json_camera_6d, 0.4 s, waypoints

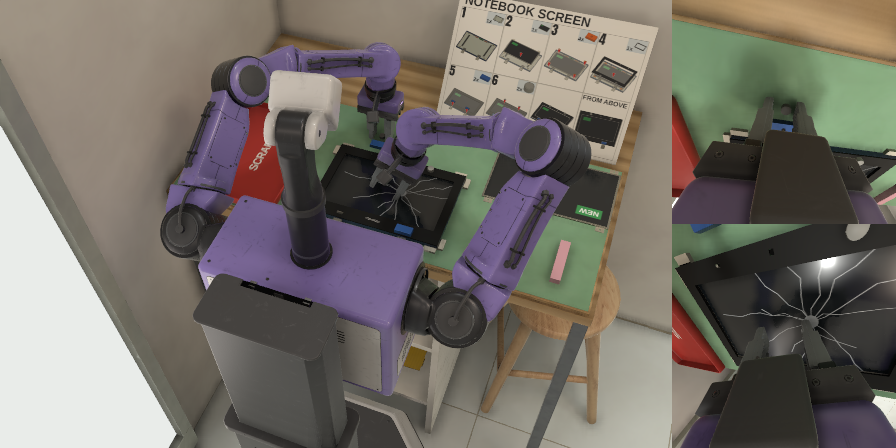R 110 -82 1581, -25 49 84, 88 47 -1, 47. L 105 -211 1707, 6 63 78, 92 27 -29, 30. Base. Camera 1228, -6 -62 -78
{"right": {"position": [0.110, -0.082, 1.581], "rotation": [0.400, -0.735, 0.548, 0.883, 0.470, -0.014], "gripper": 0.047}, "left": {"position": [0.105, -0.211, 1.707], "rotation": [0.393, -0.731, 0.558, 0.918, 0.273, -0.288], "gripper": 0.030}, "base": [0.000, 0.000, 0.000]}

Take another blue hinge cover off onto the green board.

{"right": {"position": [0.125, -0.052, 1.540], "rotation": [0.397, -0.731, 0.555, 0.911, 0.390, -0.138], "gripper": 0.050}, "left": {"position": [0.105, -0.197, 1.655], "rotation": [0.389, -0.733, 0.558, 0.909, 0.206, -0.363], "gripper": 0.030}, "base": [0.000, 0.000, -0.002]}
